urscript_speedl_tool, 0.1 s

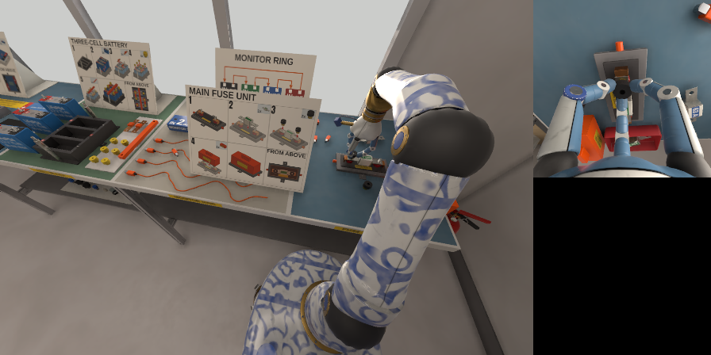R 320 478 483, 1 100 -1, 74 0 68, 21, tips 0 -19 146, 16 11 146, -16 8 147. Base. Camera 541, 0 79 61, 100 0 0

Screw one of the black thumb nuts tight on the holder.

speedl(in_tool([0.000, 0.000, 0.000, -0.01, 0.01, 2.20]), a=5)
rq_move(243)
set_thumb([0.000, 0.000, 0.000])
set_index([0.000, 0.000, 0.000])
set_middle([0.000, 0.000, 0.000])
set_base([0.000, 0.000, 0.00])
